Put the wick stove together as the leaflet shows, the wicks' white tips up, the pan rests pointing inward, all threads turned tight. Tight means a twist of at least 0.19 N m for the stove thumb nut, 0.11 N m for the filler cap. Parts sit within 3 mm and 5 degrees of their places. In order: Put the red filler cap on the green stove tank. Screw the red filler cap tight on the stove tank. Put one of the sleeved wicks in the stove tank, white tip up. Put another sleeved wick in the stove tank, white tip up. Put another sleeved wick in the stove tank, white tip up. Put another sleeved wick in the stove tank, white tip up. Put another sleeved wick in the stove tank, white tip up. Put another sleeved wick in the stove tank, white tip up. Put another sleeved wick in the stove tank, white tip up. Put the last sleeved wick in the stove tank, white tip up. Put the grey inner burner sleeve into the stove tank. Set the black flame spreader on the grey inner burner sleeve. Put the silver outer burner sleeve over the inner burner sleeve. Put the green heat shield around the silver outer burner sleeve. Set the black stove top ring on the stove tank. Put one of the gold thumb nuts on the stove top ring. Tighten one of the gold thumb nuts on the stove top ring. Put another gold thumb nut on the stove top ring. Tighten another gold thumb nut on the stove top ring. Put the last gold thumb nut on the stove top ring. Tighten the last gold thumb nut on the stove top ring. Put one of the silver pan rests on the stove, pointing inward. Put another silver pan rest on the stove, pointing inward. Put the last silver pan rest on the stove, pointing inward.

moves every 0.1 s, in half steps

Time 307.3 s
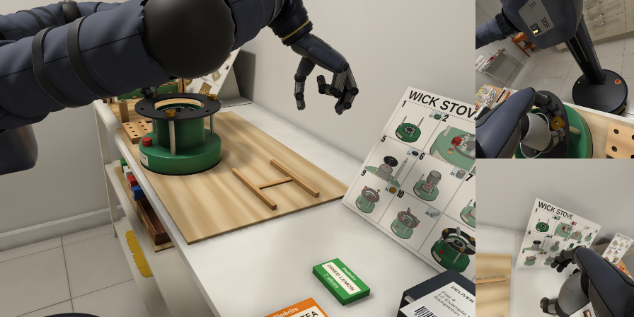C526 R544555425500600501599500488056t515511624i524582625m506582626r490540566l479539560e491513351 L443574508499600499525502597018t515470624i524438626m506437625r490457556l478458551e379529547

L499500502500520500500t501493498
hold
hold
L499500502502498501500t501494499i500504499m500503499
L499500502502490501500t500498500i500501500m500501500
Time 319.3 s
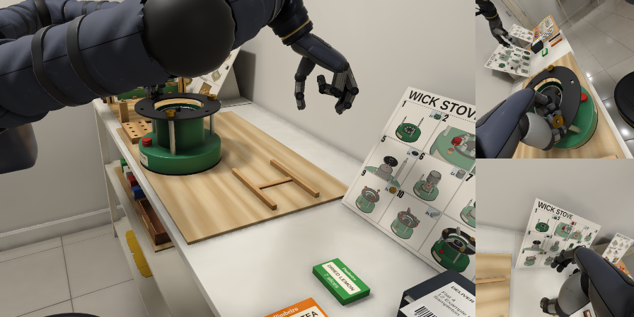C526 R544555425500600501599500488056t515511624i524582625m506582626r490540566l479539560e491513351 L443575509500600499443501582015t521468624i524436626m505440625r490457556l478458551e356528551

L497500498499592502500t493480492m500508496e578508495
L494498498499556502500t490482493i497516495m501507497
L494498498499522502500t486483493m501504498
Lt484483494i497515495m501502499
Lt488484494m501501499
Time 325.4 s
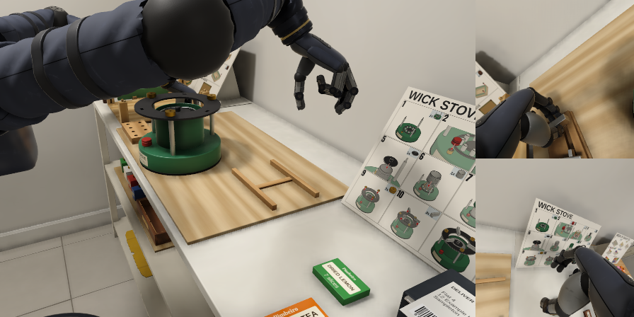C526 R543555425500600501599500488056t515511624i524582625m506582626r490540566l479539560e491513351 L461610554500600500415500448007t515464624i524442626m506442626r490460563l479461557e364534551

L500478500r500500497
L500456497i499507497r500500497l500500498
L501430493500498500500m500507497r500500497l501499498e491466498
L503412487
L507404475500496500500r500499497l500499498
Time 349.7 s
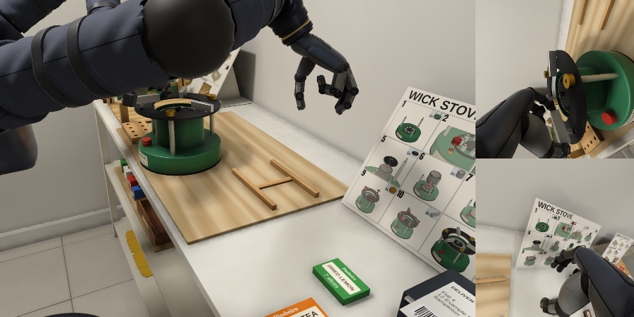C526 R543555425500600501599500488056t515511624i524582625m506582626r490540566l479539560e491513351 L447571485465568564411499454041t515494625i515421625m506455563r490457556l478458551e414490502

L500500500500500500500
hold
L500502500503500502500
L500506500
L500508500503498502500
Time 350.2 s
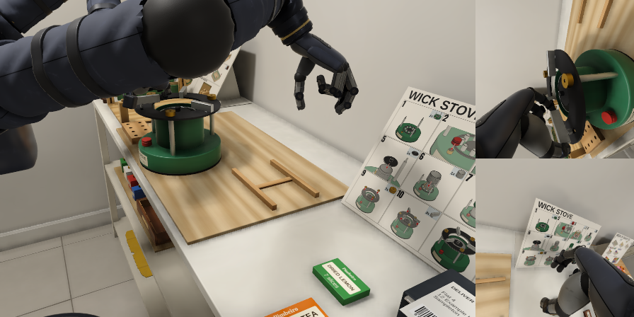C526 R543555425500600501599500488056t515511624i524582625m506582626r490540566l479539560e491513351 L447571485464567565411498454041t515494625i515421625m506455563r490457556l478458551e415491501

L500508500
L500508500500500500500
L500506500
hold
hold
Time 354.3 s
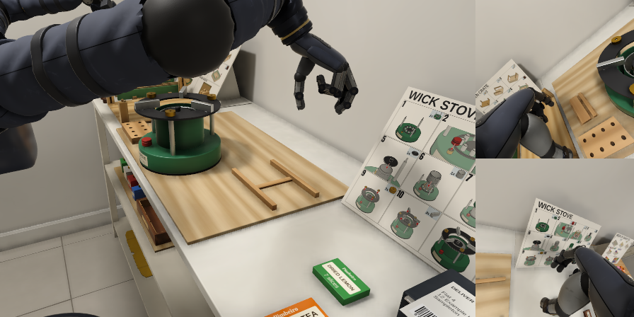C526 R543555425500600501599500488056t515511624i524582625m506582626r490540566l479539560e491513351 L425561545500600500412500453058t515503625i515404625m506456574r490460566l479461560e325526545

hold
hold
hold
hold
hold
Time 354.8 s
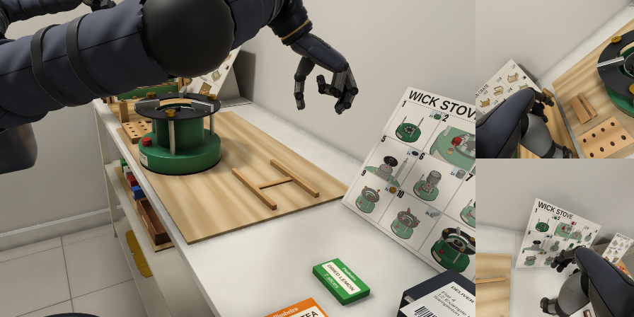C526 R543555425500600501599500488056t515511624i524582625m506582626r490540566l479539560e491513351 L425561545500600500412500453058t515503625i515404625m506456574r490460566l479461560e325526545

done
